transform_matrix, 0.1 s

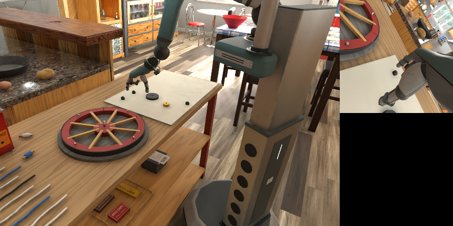R 462 365 96, 11 -5 -99, 65 76 4, 59, tips 15 -4 124, 15 97 126, 7 44 74. Base. Camera -560 927 617, 69 -53 -49, -58 -81 5
matrix: -0.756 0.645 0.112 0.462 0.644 0.763 -0.049 0.365 -0.117 0.035 -0.992 0.096; gripper: 0.059; thumb: 0.015 -0.004 0.124; index: 0.015 0.097 0.126; middle: 0.007 0.044 0.074
base: 0.000 0.000 0.000

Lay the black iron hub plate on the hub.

matrix: -0.623 0.780 0.048 0.479 0.780 0.625 -0.031 0.304 -0.054 0.018 -0.998 0.095
